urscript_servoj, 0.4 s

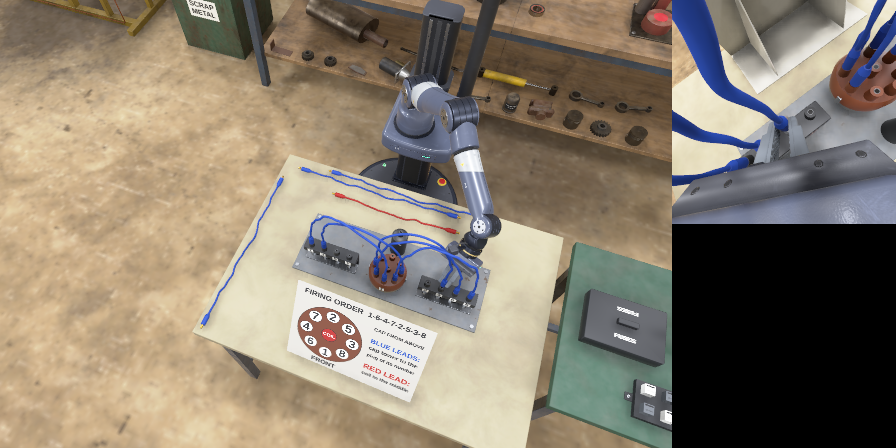R joints -34 62 48 -39 55 75, 697 289 156, 57 -24 -79, -39 -92 0, 15. Torso joints 539. Base. Camera 1329 211 1529, -45 -20 -87, -37 93 -3
servoj([-0.5911, 1.0770, 0.8323, -0.6859, 0.9518, 1.3161])
rq_move(220)
set_torso([0.539])
set_base([0.000, 0.000, 0.0000])

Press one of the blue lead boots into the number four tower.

servoj([-0.5919, 1.0925, 0.8477, -0.7000, 0.9283, 1.3405])
rq_move(254)
set_base([0.000, 0.000, -0.0003])
